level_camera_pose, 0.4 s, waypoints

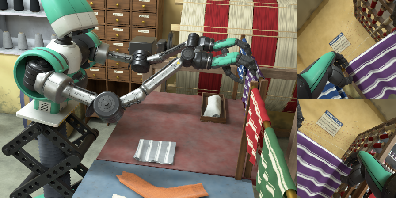R 362 355 1089, 73 67 -13, 66 -74 -13, 38, tips 15 20 124, 21 74 125, 4 72 125, -13 74 122, -27 76 110. L 407 355 1304, 73 67 -12, -66 74 13, 38, tips 15 -20 124, 21 -72 125, 4 -73 125, -13 -74 122, -27 -76 109. Base. Camera 1513, 1 39 92, 100 -3 0
R591589522573567487566426487038t500500500i500500500m500500500r500500500l500500500 L602589576573567488434574513038t500500500i500500500m500500500r500500500l500500500 B500500500

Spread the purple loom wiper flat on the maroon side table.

R588588523573567487566426487038 L599588576573567487434574513038t500499500i500499501
